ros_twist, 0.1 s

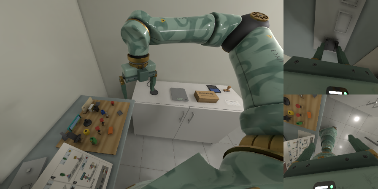R 383 -150 1272, 0 0 -100, 0 -100 0, 110. L 224 520 905, 1 0 -100, -19 -98 0, 39. Base. Camera 103 -34 1526, 68 -31 -67, -41 -91 0

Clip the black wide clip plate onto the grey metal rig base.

right_twist: {linear: {x: 0.000, y: 0.000, z: 0.000}, angular: {x: 0.00, y: 0.00, z: 0.00}}
right_gripper: {position: 0.110}
left_twist: {linear: {x: -0.002, y: 0.004, z: -0.008}, angular: {x: 0.00, y: 0.00, z: 0.00}}
left_gripper: {position: 0.030}
cmd_vel: {linear: {x: 0.000, y: 0.000}, angular: {z: 0.00}}
